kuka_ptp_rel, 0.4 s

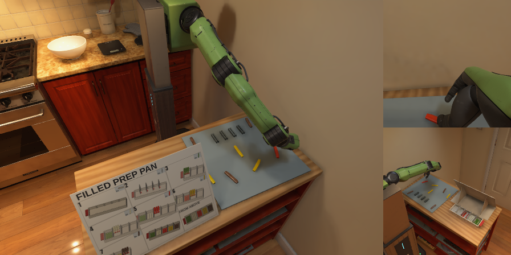R joints -48 83 46 54 115, 287 -653 89, 12 46 -88, 95 -31 -2, 16, tips 15 25 124, 15 69 125, 6 43 75, -10 40 66. Torso joints 740. Base. Camera -298 -1147 830, 23 68 -69, 94 -33 -1

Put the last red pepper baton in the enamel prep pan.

PTP_REL {A1 -0.41, A2 -0.11, A3 1.17, A4 -2.53, A5 -1.10}
GRIP(16.3)
